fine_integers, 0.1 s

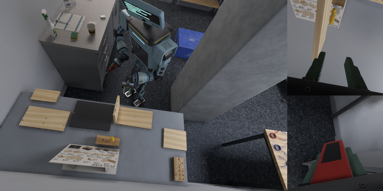R 288 -202 745, 78 -16 -61, 51 -42 75, 42. L 407 240 907, 70 69 18, -70 71 0, 40. Base. Camera 824 739 2058, -41 -29 -87, -77 62 15
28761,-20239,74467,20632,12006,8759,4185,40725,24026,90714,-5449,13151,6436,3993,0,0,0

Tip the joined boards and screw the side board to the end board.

25955,-22897,70673,22970,10284,8273,3188,40739,24022,90732,-5451,13146,6437,3993,14,9,0
